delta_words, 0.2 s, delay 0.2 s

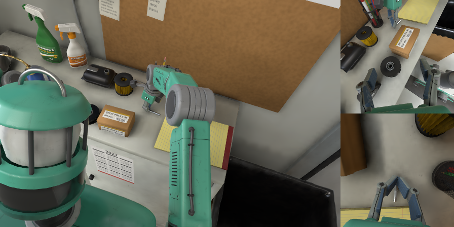R -12 838 668, -15 98 8, 48 0 88, 2. L -272 734 569, 66 71 27, 38 0 -93, 95. Base. Camera 1863, 8 79 61, 99 -11 0

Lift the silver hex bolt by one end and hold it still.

R up 6 tipleft 1 close 2 L down 1 away 2 tipaway 0 B500500500
